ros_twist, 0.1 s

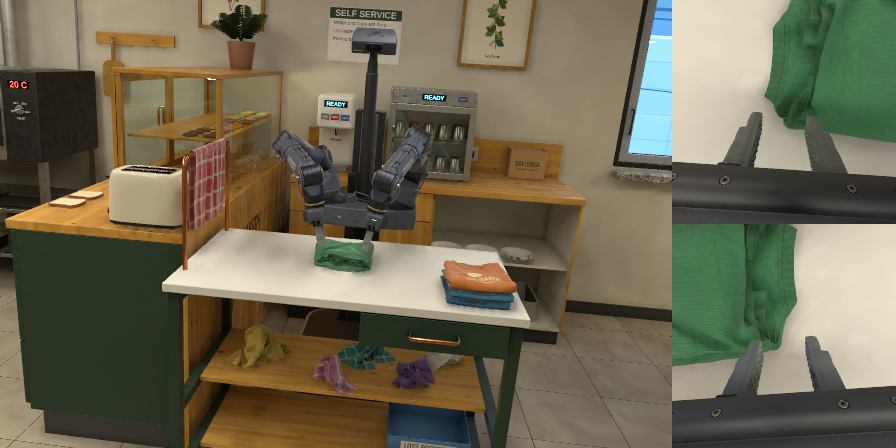R 656 -82 872, -1 21 -98, 100 5 0, 40. L 649 64 870, 0 -21 -98, -100 -4 0, 40. Base. Camera 2509 166 1452, -96 -11 -27, -13 99 6

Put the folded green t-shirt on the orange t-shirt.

right_twist: {linear: {x: -0.041, y: 0.002, z: -0.060}, angular: {x: -0.03, y: 0.27, z: 0.00}}
right_gripper: {position: 0.052}
left_twist: {linear: {x: -0.029, y: -0.003, z: -0.061}, angular: {x: 0.01, y: 0.19, z: 0.00}}
left_gripper: {position: 0.053}
cmd_vel: {linear: {x: 0.000, y: 0.000}, angular: {z: 0.00}}
